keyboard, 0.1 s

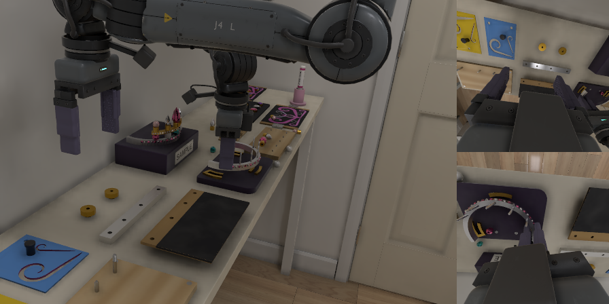R 24 376 847, 0 100 0, -7 0 -100, 8. L -197 256 648, 0 100 0, 33 0 94, 94. Base. Camera 1247, 3 38 92, 100 -8 0

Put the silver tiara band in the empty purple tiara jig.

R> f1 x8
